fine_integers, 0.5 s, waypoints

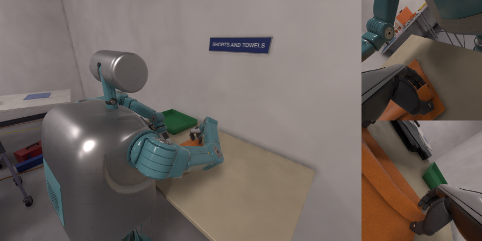R 631 8 847, 24 5 -97, 12 99 8, 42, tips 15 18 124, 21 75 126, 4 76 126. L 385 51 845, 0 3 -100, 12 99 3, 43, tips 15 -18 125, 21 -76 125, 4 -76 125. Base. Camera -155 -526 1438, 69 59 -42, 66 -75 2
63085,838,84706,1834,28931,916,4221,1487,1832,12447,2113,7543,12559,391,7563,12556,38500,5090,84501,1875,31344,450,4322,1487,-1785,12456,2140,-7594,12532,422,-7621,12541,0,0,0

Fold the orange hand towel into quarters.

63712,6577,84664,1832,28116,815,4442,1475,1814,12447,2115,7546,12559,389,7569,12558,39035,10163,84473,1877,31350,455,4301,1506,-1823,12456,2136,-7546,12528,427,-7548,12534,-3,-9,0
